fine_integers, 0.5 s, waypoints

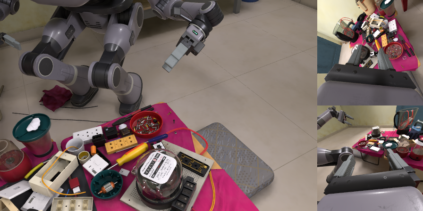R 315 -112 517, 22 95 -22, 98 -22 3, 94. L 271 474 526, 78 -43 -45, -61 -34 -72, 47. Camera 886 663 948, -69 -26 -67, -31 95 -5
31470,-11152,51657,-15410,-12649,-12600,9400,27059,47393,52629,-18835,16509,-15032,4719

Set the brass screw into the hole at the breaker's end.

31469,-11149,51656,-15409,-12648,-12599,9400,25968,47204,48837,-11716,20707,-11012,4719
